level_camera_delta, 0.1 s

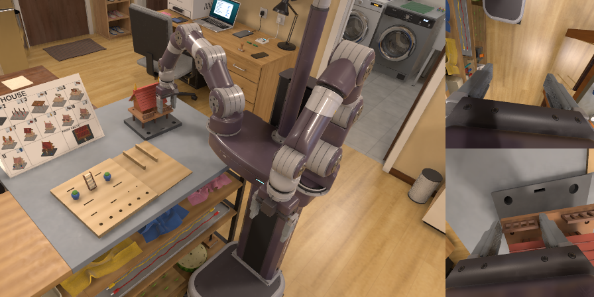R -174 913 1414, 1 100 -2, -71 -1 -71, 69. L 206 715 582, -1 100 0, 73 0 -68, 94. Base. Camera 1013, 7 63 78, 99 -11 0

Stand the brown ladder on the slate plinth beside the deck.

R500486500500500500500 B500500500
